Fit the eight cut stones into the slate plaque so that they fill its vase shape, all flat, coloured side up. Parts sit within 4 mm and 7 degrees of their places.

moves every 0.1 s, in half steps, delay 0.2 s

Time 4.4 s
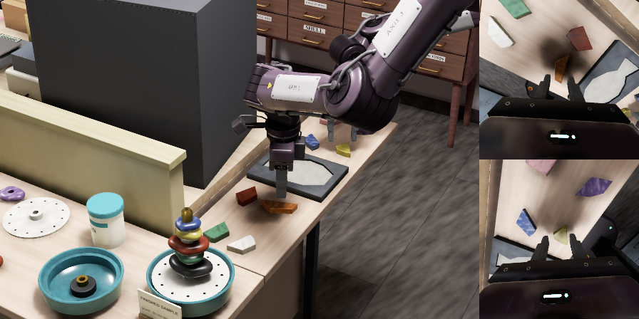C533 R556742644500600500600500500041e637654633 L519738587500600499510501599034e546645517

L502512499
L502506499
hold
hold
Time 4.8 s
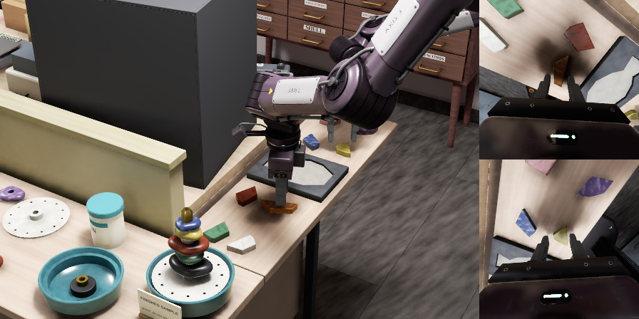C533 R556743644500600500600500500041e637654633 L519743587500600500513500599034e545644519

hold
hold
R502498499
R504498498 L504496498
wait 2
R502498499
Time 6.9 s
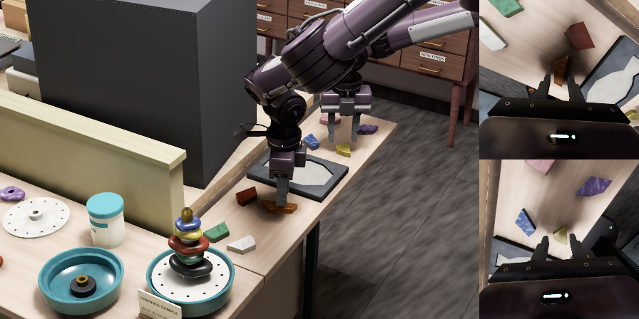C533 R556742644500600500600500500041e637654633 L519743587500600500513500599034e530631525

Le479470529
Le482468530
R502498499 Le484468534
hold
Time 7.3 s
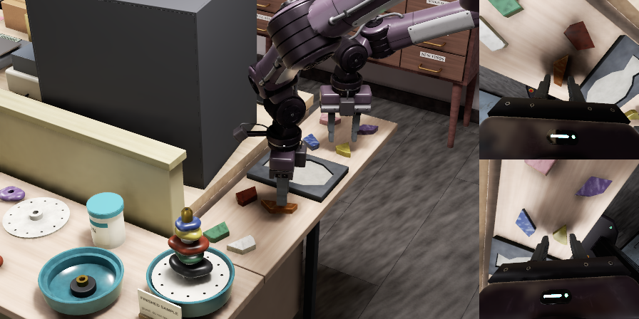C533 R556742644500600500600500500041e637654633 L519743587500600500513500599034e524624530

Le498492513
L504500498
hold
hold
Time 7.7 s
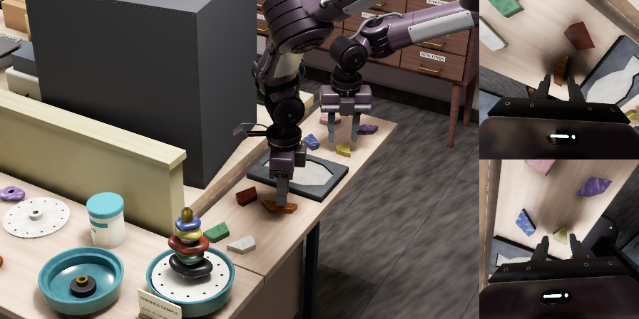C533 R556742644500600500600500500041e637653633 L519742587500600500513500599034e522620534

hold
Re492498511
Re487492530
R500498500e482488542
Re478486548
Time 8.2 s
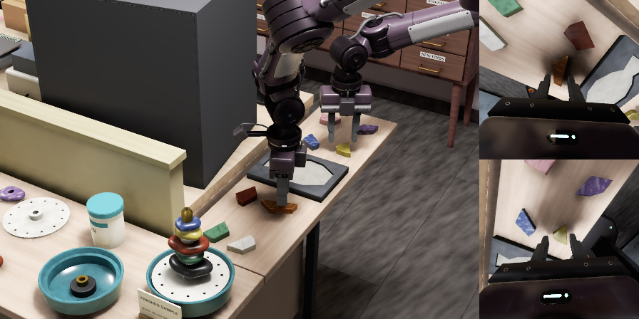C533 R556742644500600500600500500041e637653634 L519743587500600500513500599034e522620534

Re476484547
Re475480546
Re473476546
Re470476546
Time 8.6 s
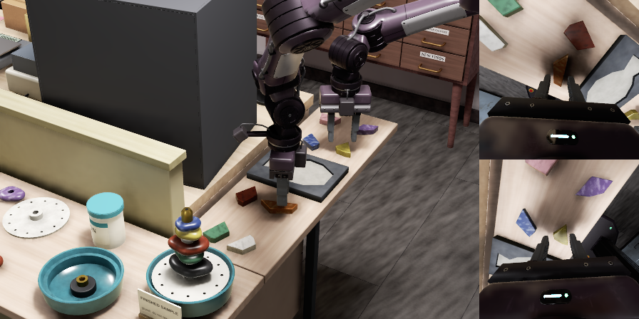C533 R556742644500600500600500500041e634650644 L519743587500600500513500599034e522620534

Re468474542
Re467472540
Re466470539
Re464468535
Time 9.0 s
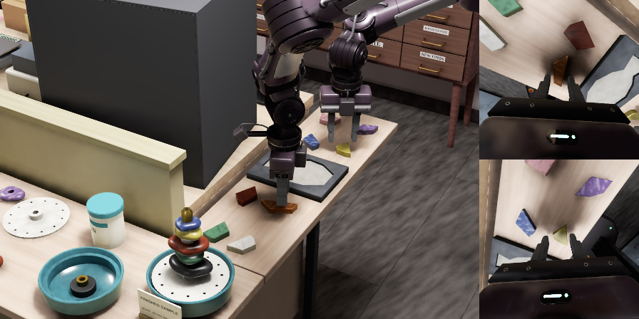C533 R556742644500600500600500500041e629645654 L519743587500600500513500599034e522620534

Re462466532
Re462466527
Re461466525
R501498497e460466522
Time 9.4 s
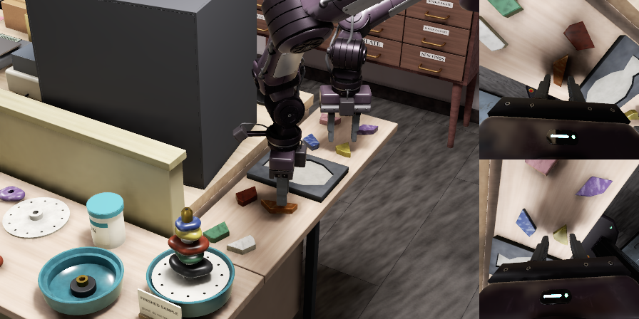C533 R556742644500600500600500500041e622638662 L519743587500600500513500599034e522620534

Re459464517
Re457464514
Re456464510
Re455462506
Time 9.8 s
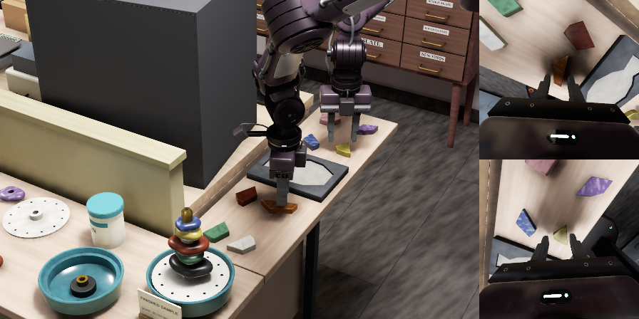C533 R556742644500600500600500500041e615631667 L519743587500600500513500599034e522620534

Re456462503
Re454464500
Re454464495
Re457466491
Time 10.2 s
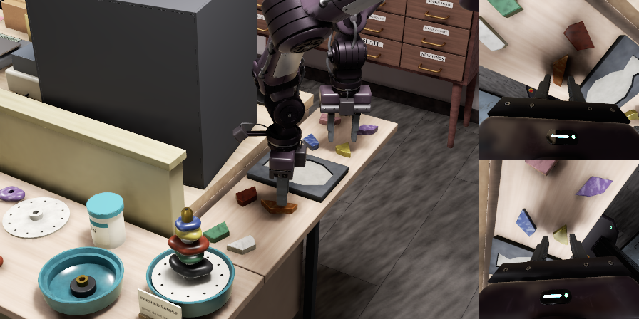C533 R556742644500600500600500500041e606622670 L519743587500600500513500599034e522620534

hold
hold
hold
hold
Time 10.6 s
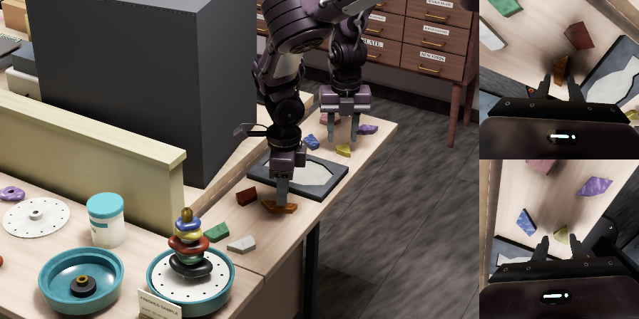C533 R556742644500600500600500500041e598616669 L519743587500600500513500599034e522620534

hold
R502498499
Re494500501 Le498504501
L502496499
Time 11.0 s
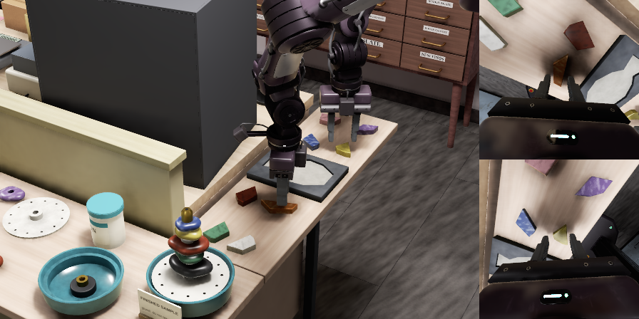C533 R556742644500600500600500500041e598616669 L519743587500600500513500599034e522620534

Re499506507 Le493508495
Re501510511 Le490512494
Re502512512 Le489514492
R500494500e502510512 Le489512492
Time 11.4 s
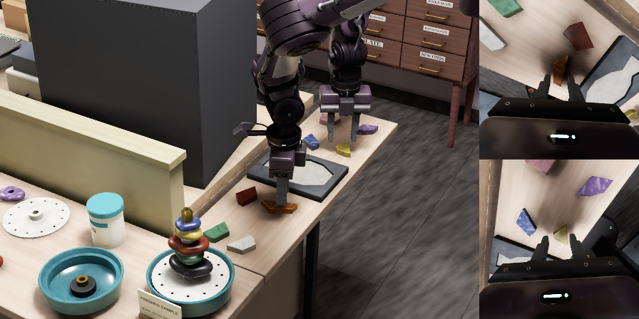C533 R556742644500600500600500500041e598616670 L519742587500600500513500599034e521620533

Re503512514 Le489516492
Re503514514 L503498496e488518491
Re505518513 Le488518491
Re505518513 Le490520490
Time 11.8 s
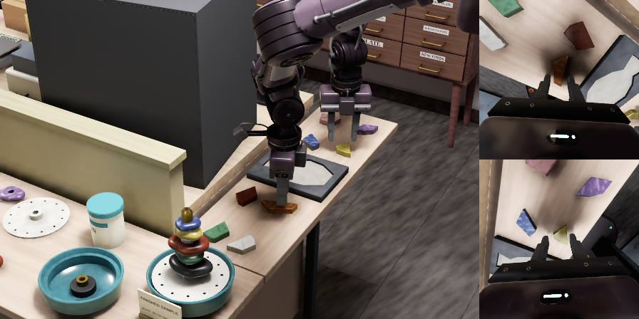C533 R556742644500600500600500500041e599618674 L519742587500600500513500599034e518623531

Re504518512 Le491520491
Re504516512 Le491520491
Re504518512 Le492520493
Re503518510 Le492520493
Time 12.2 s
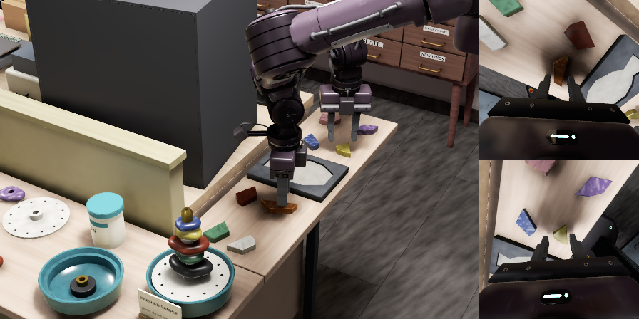C533 R556742644500600500600500500041e601622677 L519742587500600500513500599034e515628527

Re503518510 Le492520493
R502500499e505520509 Le492522493
Re505520509 Le493522492
Re504520507 Le494522494
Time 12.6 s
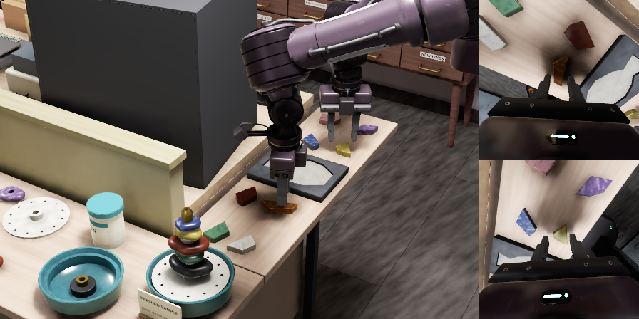C533 R556742644500600500600500500041e602626680 L519742587500600500513500599034e513632525

Re504518507 Le495520496
Re504518507 Le495520496
R502500499e503518505 Le495520496
Re502516504 L502500499e496516497
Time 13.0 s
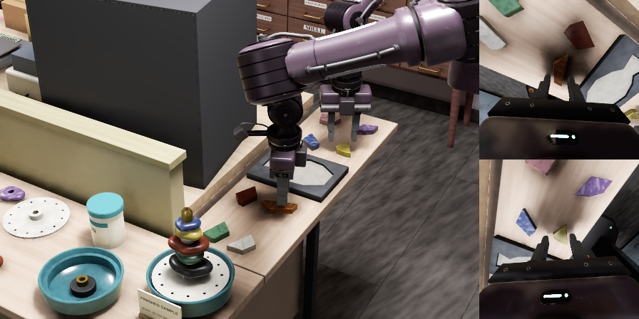C533 R556742644500600500600500500041e604630682 L519742587500600500513500599034e512636523

Re501512502 Le498512501
Re498508501 L502500499e498510501
hold
L501502497
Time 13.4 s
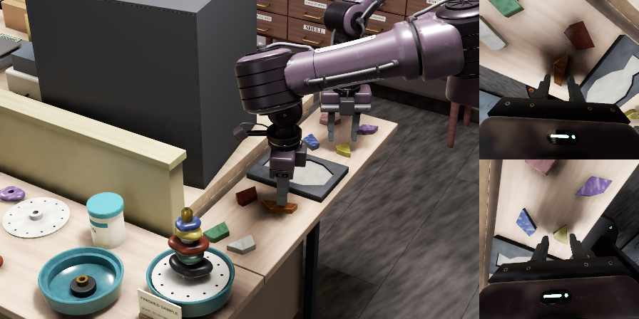C533 R556742644500600500600500500041e605633684 L519742587500600500513500599034e511640521

hold
hold
hold
R502502499
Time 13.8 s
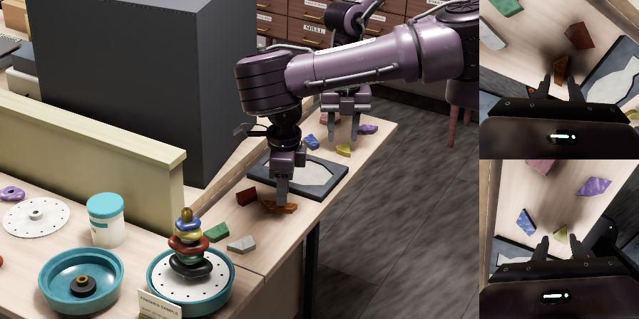C533 R556742644500600500600500500041e605633684 L519743587500600500513500599034e511640521

R504506500500498500500 L502498499
R504510500
R503512501
R502514499
R502516499
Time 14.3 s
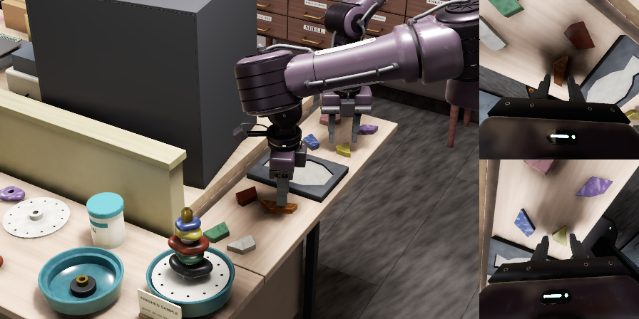C533 R556744644500600500600500501041e605634684 L519742587500600500513500599034e511640521

R502516499
R502514499
R502510499
R502506499500500500487
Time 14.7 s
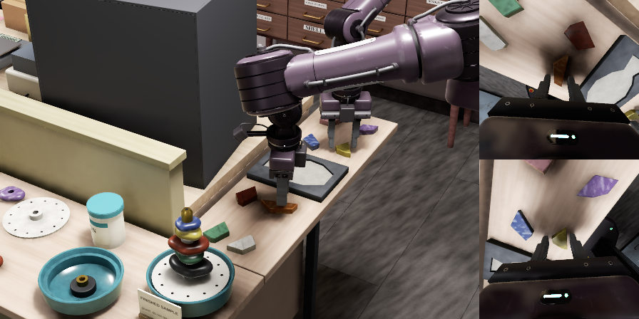C533 R556747644500600500600500501041e604636683 L519742587500600500513500599034e511640521

hold
hold
hold
hold
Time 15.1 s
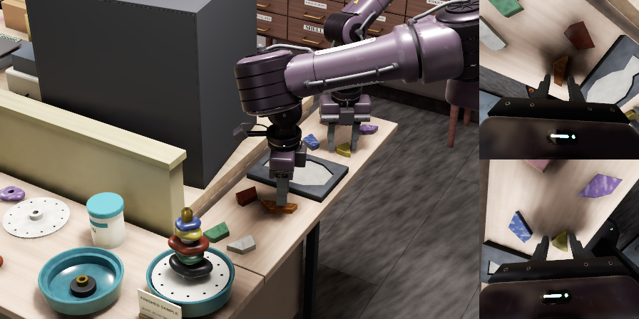C533 R556749644500600500600500501039e604637683 L519742587500600500513500599034e511640521

R501494497
R501486497
R498472496500502500500
R489462492500508500500
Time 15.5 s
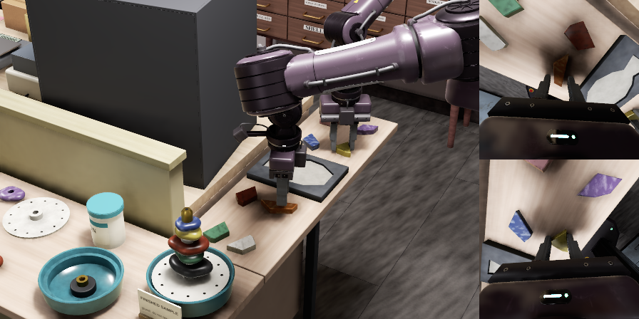C533 R556748644500600500600500501031e604637683 L519742587500600500513500599034e511640521

R468460479501518502500
R450468466500528500500
R431480453500538500500
R418492444500544500500
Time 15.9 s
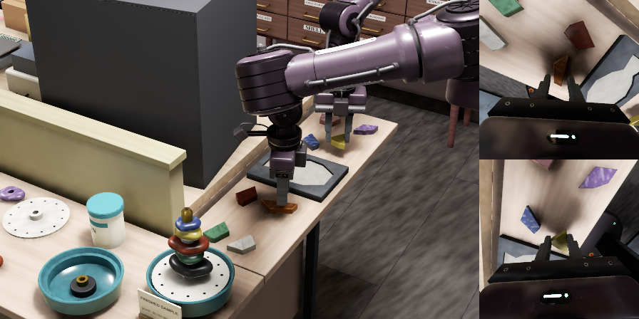C533 R551741641499600500600501491031e603635682 L519742587500600500513500599034e511640521

R413498440500548500500
R414498442500548500500
R427498449500542500500e439512429
R441498459501532502500
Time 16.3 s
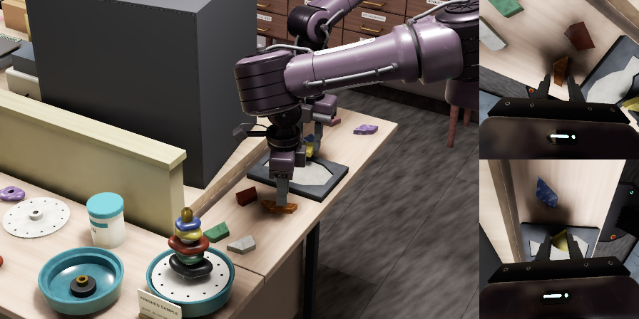C533 R533739629500600500591500458031e589638671 L519743587500600500513500599034e511640521

R464502476501520502500
R485508490500510500500
R496514497
R500516500
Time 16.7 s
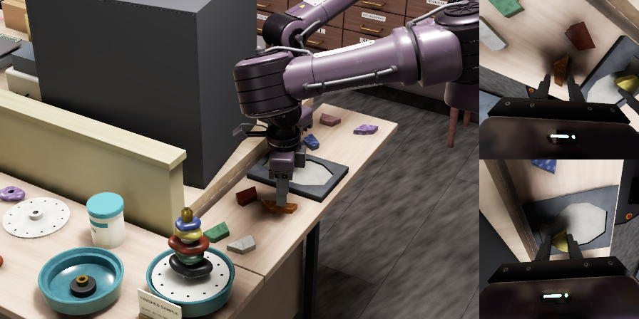C533 R521740622500600500580500440031e579641659 L519742586500600500513500599034e511641521

R503512501
R503506501
hold
hold
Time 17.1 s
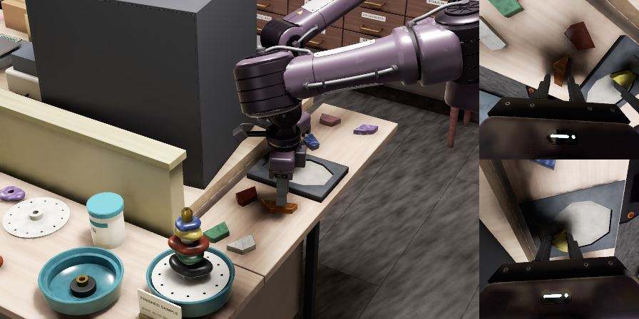C533 R521743622500600500580500439031e578643656 L519742587500600500513500599034e511641521

hold
hold
hold
R504498503
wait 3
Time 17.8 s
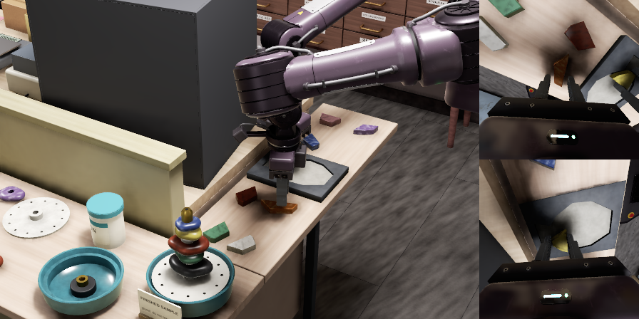C533 R521743622500600500580500440031e578643657 L519743587500600500513500599034e511641521

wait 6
R504498500
R506498499
hold
R506498499500502500500
hold
R504498500
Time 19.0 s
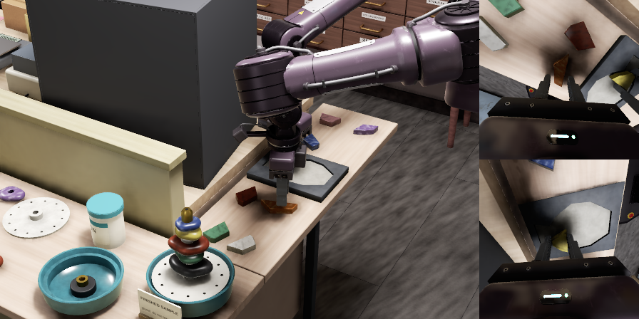C533 R521743622500600500580500440031e579643657 L519743587500600500513500599034e511641521

hold
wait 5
L503502501
R503500501 L502506499
R503504501 L502512499
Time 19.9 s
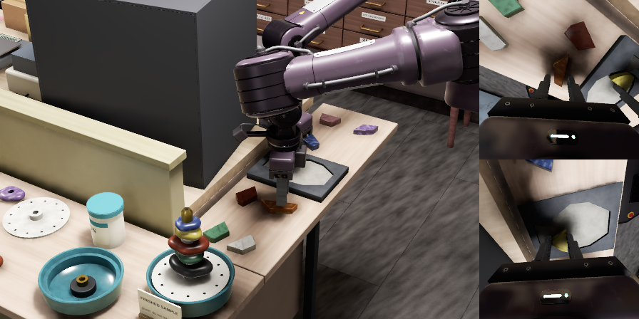C533 R522743622500600500579500439031e579643657 L519743587500600500513500599034e511641521

R504508500 L502516499
R504508500 L503518501501500502500
R503506501 L503518501
R503504501 L503514501
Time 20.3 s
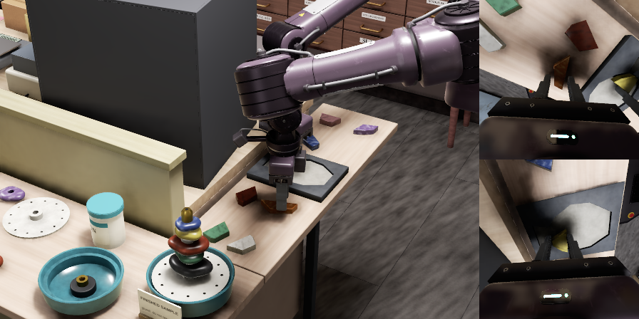C533 R522745622500600500579500439031e579644657 L519746586500600500513500599034e511642521

R502502499 L503508501
R502500499
hold
L502498499
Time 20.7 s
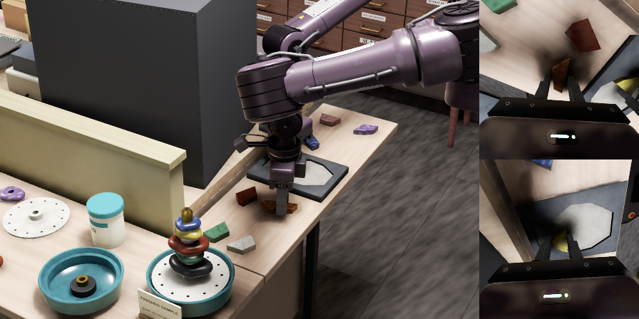C533 R522746622500600500579500439031e579644656 L519749587500600500513500599034e512644522

hold
hold
R503498501501500502505 L502498499500500500488
hold
R503498501500500500500
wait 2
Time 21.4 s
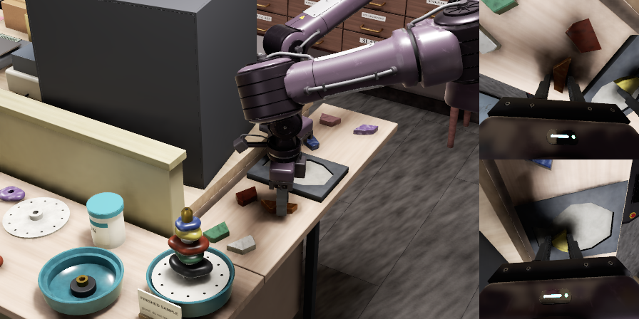C533 R522746622500600501579501439031e579644657 L519749586500600500513500599034e512644522

hold
L503498501
R503494501 L503494501500500500497
R503488501 L503486501
R506476506500504500500 L504472503500498500500
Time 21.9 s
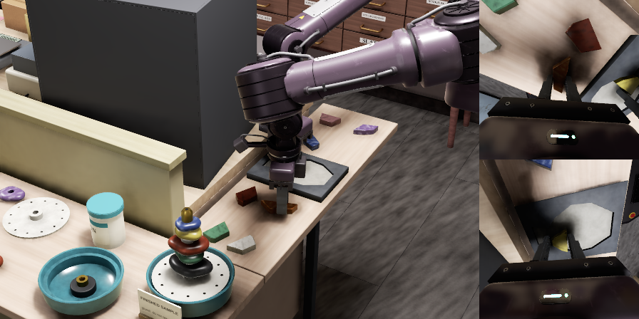C533 R522746622500600500579500439036e579644657 L519749586500600500513500599025e512644522

R512468514500512500503 L507460505500492500500
R523472535500528500500 L515460515500482500500
R537482560500544500500 L524466523500472500500
R551492582500562500500 L534480534500460500500
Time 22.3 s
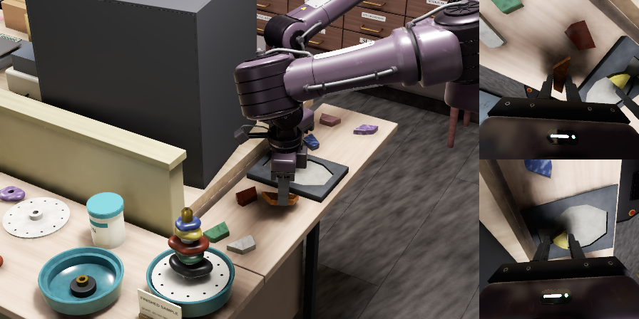C533 R523741624500600500575500434036e580642659 L520742587500600500508500600025e511642521

R558498596500574500500e568502568 L540492540498454501500
R561500601500578500500 L541496542498450501500e507508551
R561498601500578500500 L541498542500450500500e507496555
R561498601500580500500 L541498539500450500500e510502552
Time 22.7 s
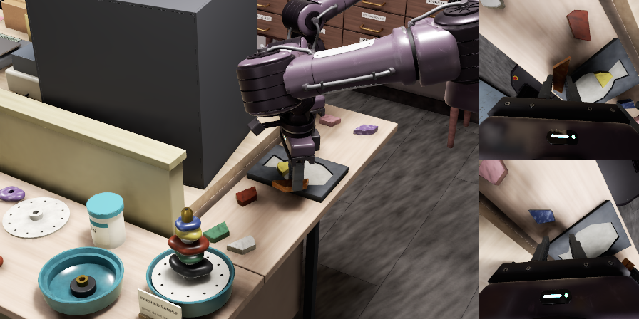C533 R534739643500600501534501406039e592643673 L527739595500600500477500597025e512643527

R560498599500578500500 L541498539500450500500e511504551
R556500590500572500500 L540498540500450500500e512498552
R546500577500562500500 L537498539500450500500e514496551
R533506553500544500500 L533498532500456500500e513492545
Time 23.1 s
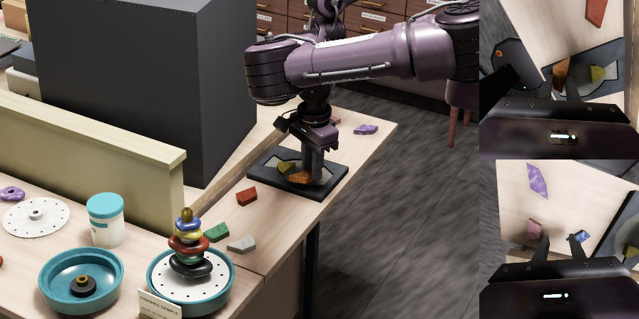C533 R546739663500600500482500402039e611642685 L535739603500600500446500584025e514644538

R518512529502524499500 L528500523500466500500e512496535
R507516510502510499500 L517500514502478499500
R502516499 L507502505502490499500
R501512497 L502506499500496500500
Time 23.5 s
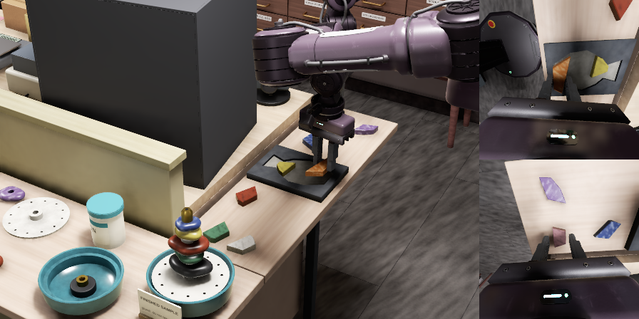C533 R554741676500600500449500414039e620643688 L543739611500600499421500561025e517642548

R501506497 L502508499
L502506499
hold
L501500497
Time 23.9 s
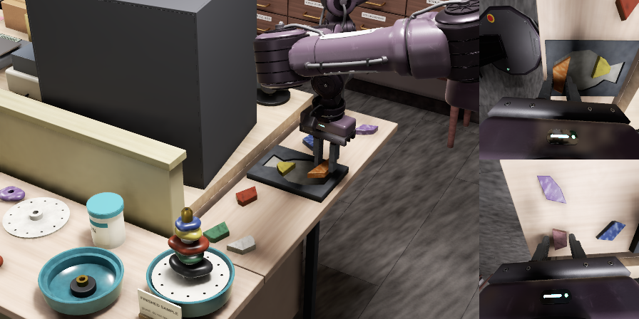C533 R554744676500600500448501414039e620644687 L543741612500600499419500558025e518644549

R501498497
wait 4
R500498496 L500498496
hold
hold
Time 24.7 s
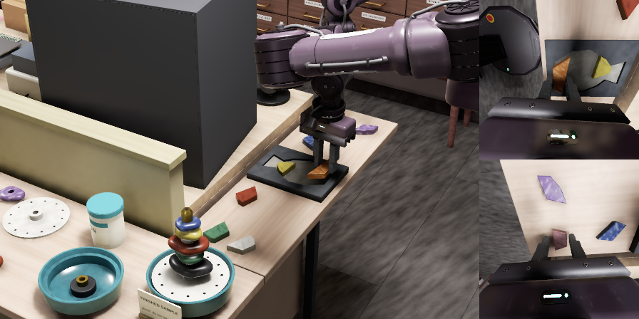C533 R554744676500600500448501414039e620644687 L543741612500600499419500559025e518644549

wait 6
R501500497
R501502497 L501500497
R503508496 L499504498501500502500
R503512496500502500500 L499508498
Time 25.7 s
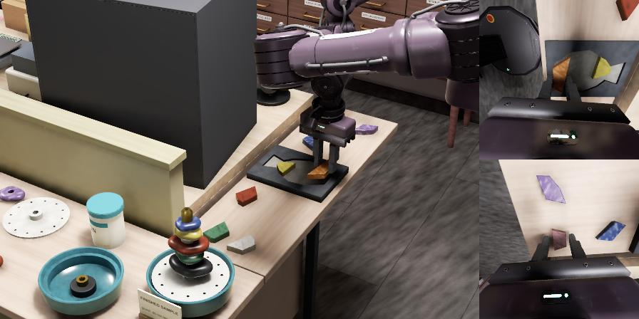C533 R554744675500600500448501414039e620644687 L543741612500600499419500559025e518644549

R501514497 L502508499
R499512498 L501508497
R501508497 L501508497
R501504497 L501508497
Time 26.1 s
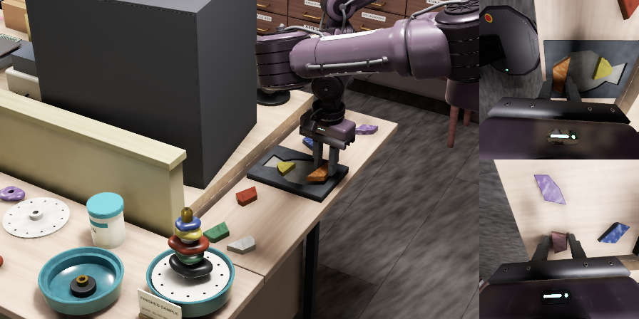C533 R554747675500600500448500415039e619645687 L543743612499600500419500559025e518645549

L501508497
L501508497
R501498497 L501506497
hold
